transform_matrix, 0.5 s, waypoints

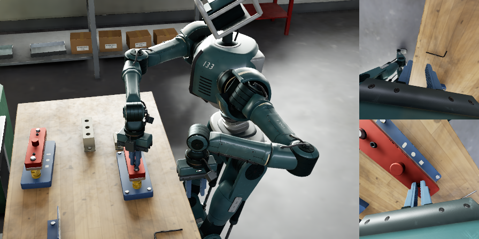R 422 171 117, 1 -1 -100, -79 62 -1, 9. L 296 429 168, 0 -1 -100, 99 -11 0, 32. Base. Camera 703 1416 1154, -28 -78 -56, -95 32 2
right matrix: -0.615 -0.788 0.007 0.422 -0.788 0.615 -0.011 0.171 0.004 -0.012 -1.000 0.117; gripper: 0.009
left matrix: 0.106 0.994 -0.005 0.296 0.994 -0.106 -0.008 0.429 -0.008 -0.004 -1.000 0.168; gripper: 0.032
base: 0.000 0.000 0.000

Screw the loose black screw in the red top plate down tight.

right matrix: -0.984 0.177 0.004 0.421 0.177 0.984 -0.009 0.171 -0.005 -0.008 -1.000 0.117; gripper: 0.000
